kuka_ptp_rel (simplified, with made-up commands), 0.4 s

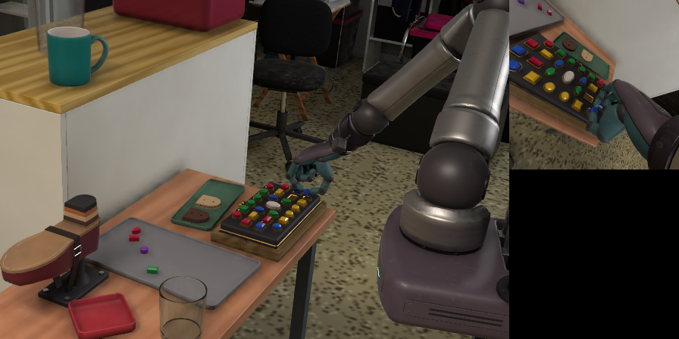R joints 103 48 43 115 12 6 -72, 318 -361 837, 0 0 -100, 96 -27 0, 4, tips 18 33 106, 18 59 108, 6 44 67, -10 41 59, -22 40 54. Torso joints 664. Camera 209 1179 1584, 14 -90 -41, -98 -18 8

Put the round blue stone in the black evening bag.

PTP_REL {A1 -0.22, A2 1.12, A3 -0.26, A4 0.00, A5 -0.38, A6 -0.95, A7 -0.25}
GRIP(0.4)
